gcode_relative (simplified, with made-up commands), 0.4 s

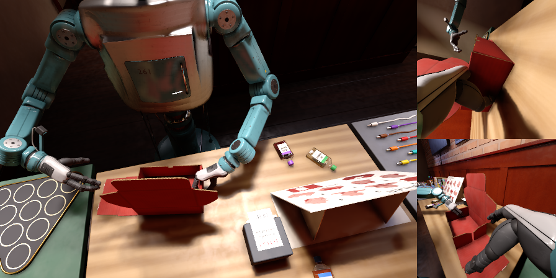R 420 -245 163, -26 62 -74, 84 53 14, 96, tips 15 -16 121, 21 109 123, 4 109 124. L 481 111 21, 53 -24 -81, 4 96 -26, 5, tips 16 -39 122, 21 -58 124, 4 -61 126. Base. Camera 785 152 808, -57 0 -82, 8 100 -6

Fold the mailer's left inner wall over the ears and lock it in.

T1 G91 G1 X5.9 Y-32.5 Z-17.7 A-9.8 B-11.5 C7.6 S96.0
T2 G91 G1 X-0.4 Y0.7 Z0.4 A-0.2 B0.0 C0.1 S0.0
